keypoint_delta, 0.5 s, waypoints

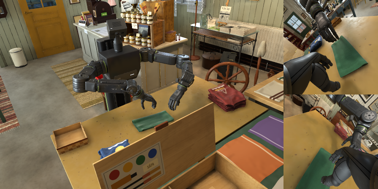R -17 778 1135, 0 100 0, 96 0 29, 48, tips 13 9 104, 18 70 105, 3 70 105, -10 70 103, -23 70 92. L 152 789 1140, 0 100 0, 80 0 60, 48, tips 12 -9 104, 18 -70 105, 3 -70 105, -11 -70 102, -24 -71 92. Base. Camera 888, -4 52 86, 100 8 0

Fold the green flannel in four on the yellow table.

R614557581502499488501499513t500499500i500500500m500500500r500500500l499502500 L486546499506501496491500501t500500500i500499500m500500500r500500500l500500500 B500500500
